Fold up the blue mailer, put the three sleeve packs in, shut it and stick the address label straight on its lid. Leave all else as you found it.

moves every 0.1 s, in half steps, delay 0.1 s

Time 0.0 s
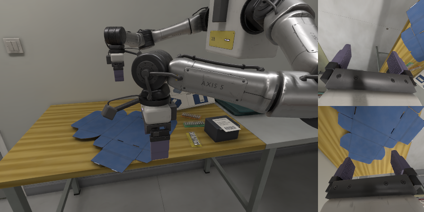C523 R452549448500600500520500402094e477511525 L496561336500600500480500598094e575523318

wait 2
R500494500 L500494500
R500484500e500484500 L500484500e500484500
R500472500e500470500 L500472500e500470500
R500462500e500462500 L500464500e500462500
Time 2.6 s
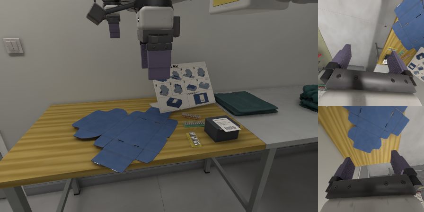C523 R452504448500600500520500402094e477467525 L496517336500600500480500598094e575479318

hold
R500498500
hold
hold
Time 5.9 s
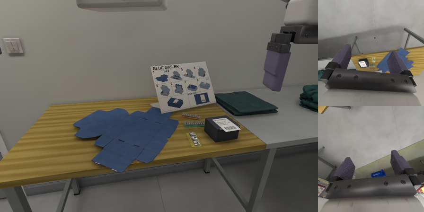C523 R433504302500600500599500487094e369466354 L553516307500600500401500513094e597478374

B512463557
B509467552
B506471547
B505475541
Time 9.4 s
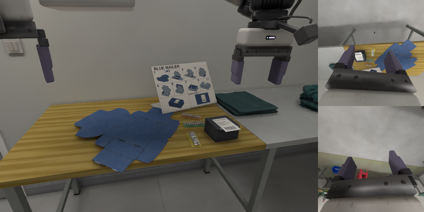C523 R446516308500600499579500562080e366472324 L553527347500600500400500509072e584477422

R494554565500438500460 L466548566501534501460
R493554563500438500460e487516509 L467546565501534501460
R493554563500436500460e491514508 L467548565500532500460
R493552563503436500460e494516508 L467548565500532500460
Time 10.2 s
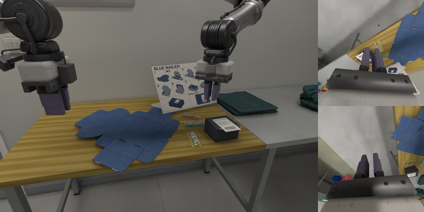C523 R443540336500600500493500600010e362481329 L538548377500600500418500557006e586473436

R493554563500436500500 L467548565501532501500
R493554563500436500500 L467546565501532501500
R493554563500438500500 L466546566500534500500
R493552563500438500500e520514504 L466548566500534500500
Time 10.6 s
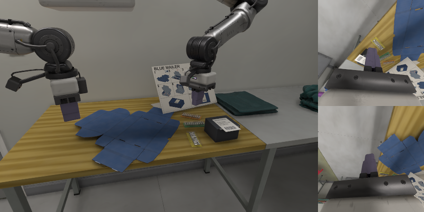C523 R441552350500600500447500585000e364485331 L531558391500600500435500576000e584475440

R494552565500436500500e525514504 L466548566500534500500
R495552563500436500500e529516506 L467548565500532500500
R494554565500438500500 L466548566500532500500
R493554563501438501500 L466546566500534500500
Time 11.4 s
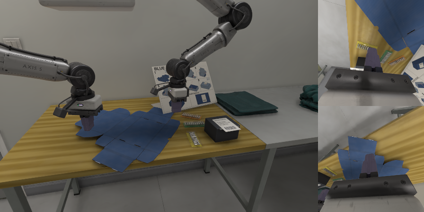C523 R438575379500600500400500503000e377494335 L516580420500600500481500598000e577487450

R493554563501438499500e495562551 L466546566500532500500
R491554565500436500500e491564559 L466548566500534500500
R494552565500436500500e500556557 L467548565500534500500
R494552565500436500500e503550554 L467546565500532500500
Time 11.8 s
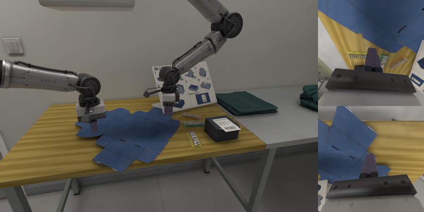C523 R436587393500600500410500456000e378506345 L508590435500600500506500600000e571494455

R494554562500436500500e500550559 L467546565500532500500
R493554563500438500500e494548565 L466546566501534499500
R493552563499438499500e491546568 L467544562501532499500
R494546556499442499500e491540565 L472538552500526500500
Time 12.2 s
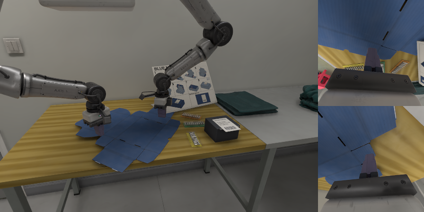C523 R435599407500600500441500419000e378517358 L501600449500600500531500595000e563501459

R495528534500466500500e495522539 L486522532500516500500
Re498506513
R502500496500498500500 L502500496
hold
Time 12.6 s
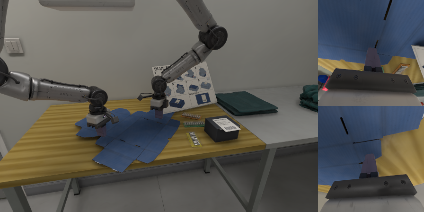C523 R434604413500600500459500409000e377523367 L498604455500600500541500591000e559504461

hold
L500500500
hold
hold
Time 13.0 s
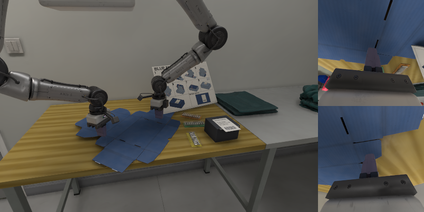C523 R434604413500600500460500408000e377523367 L498604455500600500541500591000e559504461

hold
R501514501500502500500 L501514499
R504528502 L506528497500502500500
R504532502500502500500 L507532496
R503530500 L507530496500502500500
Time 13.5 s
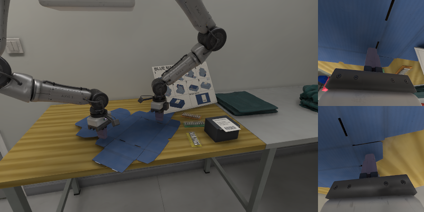C523 R435608413500600500459500409000e378523368 L499608454500600500541500591000e558506460

R501528501500502500500 L503528497
R499522501 L500522500
R500512500 L500512500
hold
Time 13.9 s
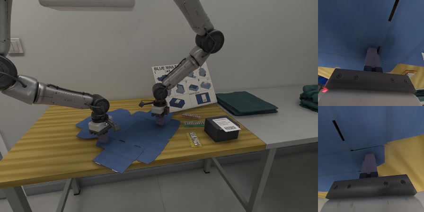C523 R435614413499600500458500409000e380525371 L499614454500600500542500591000e555508459

hold
hold
hold
R500504500 L500506500
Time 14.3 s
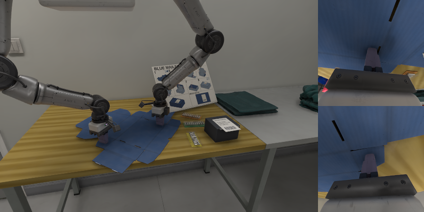C523 R435614413500600500458500409000e380525371 L499614454500600500542500591000e555509459

R500510500 L500510500
hold
hold
hold
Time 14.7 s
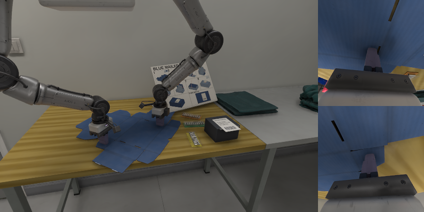C523 R435615413500600500458500409000e380525372 L499615454500600500542500591000e555509459

hold
hold
hold
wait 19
R500506500 L500506500
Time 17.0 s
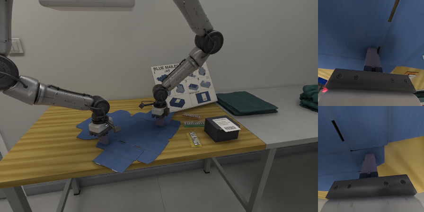C523 R435615413500600500458500409000e380525372 L499615454500600500542500591000e555509459

R500508500 L500510500
R500506500
hold
hold
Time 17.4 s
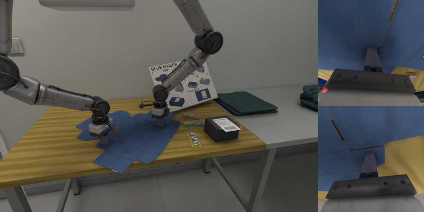C523 R435616413500600500458500409000e380525372 L499616454500600500542500591000e554509459

R497504500 L499506499500502500500
R483504499500504500500 L491506487500506500500
R468506497500510500500 L479508473500510500500
R452506495500512500500 L468508459499512501500
R444506494501512501500 L463508450499514501500
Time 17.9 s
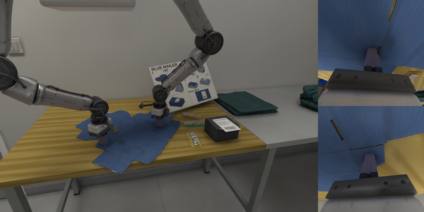C523 R434616413501600500455500411000e377525372 L498616453500600501546499589000e554510458

R441508497500514503500 L462508449499516501500
R443508500499518501500 L466508450497516500500
R442508504500520503500 L467508452497518500500
R442508507500520503500 L468508450499518501500
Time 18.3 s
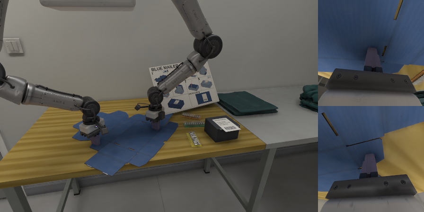C523 R425616413501600500445500416000e368524373 L493616445500600501556499583000e551514452

R444506507500520503500 L470508452499518501500
R446506509501518501500 L473508455497516500500
R464506505 L480508469
R480506502500504503500 L490508482499502501500
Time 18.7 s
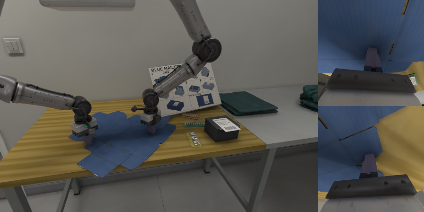C523 R416616415501600500434501425000e359524375 L488616437501600501566499575000e549517446

hold
hold
hold
hold
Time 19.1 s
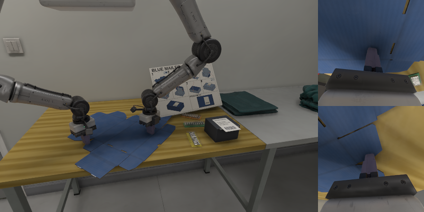C523 R414616415501600499433500426000e358524376 L487616436500600501567499574000e549518445

hold
hold
hold
hold
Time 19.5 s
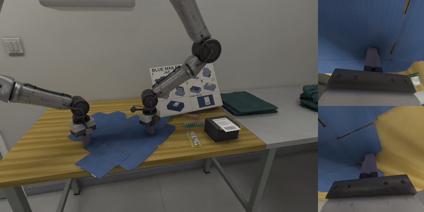C523 R414616415501600499433500426000e358524376 L487616436500600501567499574000e549518445

hold
hold
hold
hold
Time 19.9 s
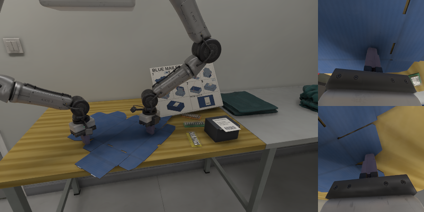C523 R414616415501600500433500426000e358524376 L487616436500600501567499574000e549518445

hold
hold
hold
hold
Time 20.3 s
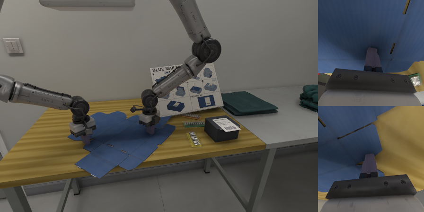C523 R414616415501600500433500426000e358524376 L487616435500600501567499574000e549518445

hold
hold
hold
hold
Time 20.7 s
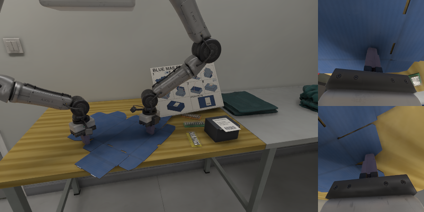C523 R414616415501600500433500426000e358524376 L487616435500600501567499574000e549518445

hold
hold
hold
hold
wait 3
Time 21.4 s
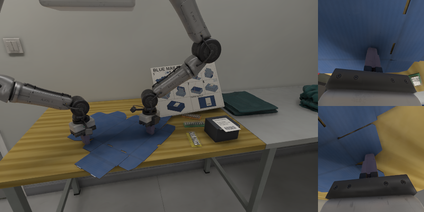C523 R414616415501600500433500426000e358524376 L487616435500600501567499574000e549518445

hold
hold
hold
hold
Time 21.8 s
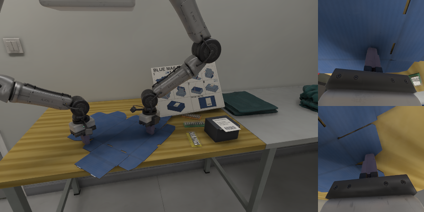C523 R414616415501600500433500426000e358524376 L487616435500600501567500574000e549518445

hold
hold
hold
hold
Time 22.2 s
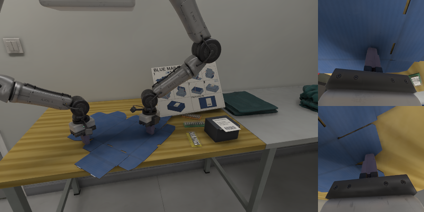C523 R414616415501600500433500426000e358524376 L487616435500600501567500574000e549518445

hold
R497478500501500501500 L497492494
R510454499501502499500 L499476496500502500540
R551462494508512488500 L509466510500508500540
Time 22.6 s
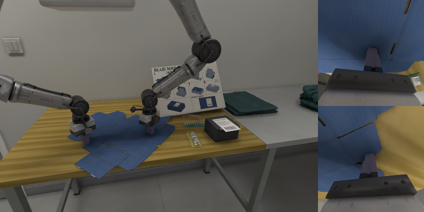C523 R414614415500600500433500426000e358523375 L486615435500600500567500574000e549517445

R592484492514522477500 L523468528500514500540
R611496491516524472500 L535482544500522500540
R608500491515524475500 L537496550500526500540
R607500490515524475500 L538502554500528500535
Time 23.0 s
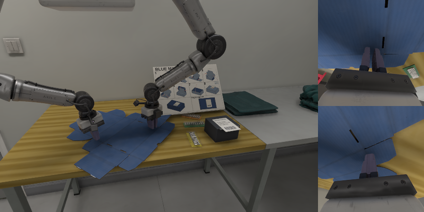C523 R430609413515599507425516436000e361524374 L491609440500600500574500567015e555513447

R608500491516524472500 L540504556500528500500
R608500491514524471500 L540502553500528500500
R607500490516524472500 L538502554500530500500
R607500487516526472500 L540502553500528500500
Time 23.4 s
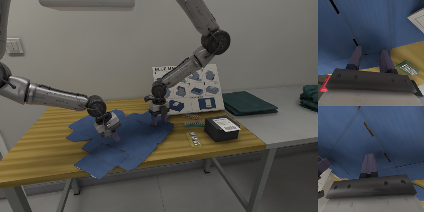C523 R454609411536592513420538454000e371527377 L499609452500600500587500549050e560508450

R607498487514526474500 L538502551500528500500
R605498488514524474500 L534502547500524500500
R601500489514522474500 L528502537500520500500
R574516490509518481500 L514502522500512500500e504496499
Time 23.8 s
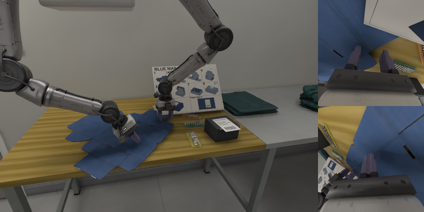C523 R478609409556581515423558475000e383530384 L507609463500600500595500530050e563504452

R543534494506510489500 Le500500494
R517536498502504496500
R504528499
R499516501
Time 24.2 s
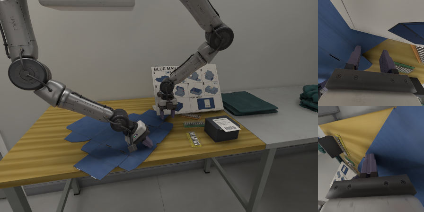C523 R489614407565574514427567485000e395530389 L509610466500600500597500525050e563504452

hold
hold
hold
hold
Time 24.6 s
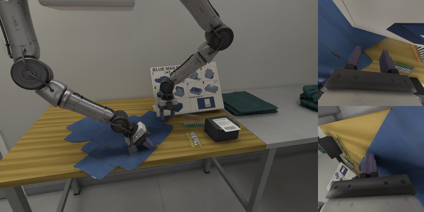C523 R489615407566574514428567485000e395530390 L509610466500600500597500525050e563504452

hold
hold
hold
hold
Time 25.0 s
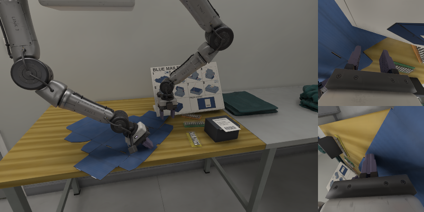C523 R489615407566574514428567485000e395530390 L509610466500600500597500525050e563504452

hold
hold
hold
hold
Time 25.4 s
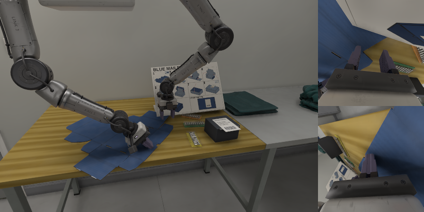C523 R489615407566574514428567485000e395530389 L509610466500600500597500525050e563504452

hold
hold
hold
hold
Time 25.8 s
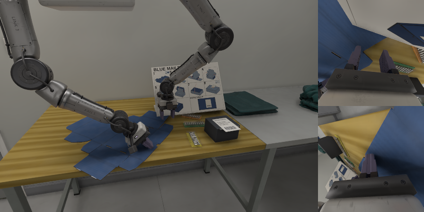C523 R489615407566574514428567485000e395530389 L509610466500600500597500525050e563504452

hold
hold
hold
hold
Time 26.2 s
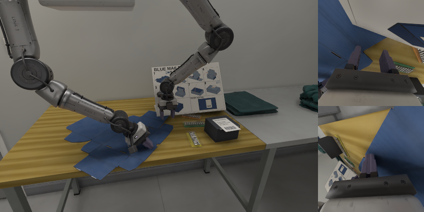C523 R489615407566574514428567485000e395530389 L509610466500600500597500525050e563504452

hold
hold
hold
hold
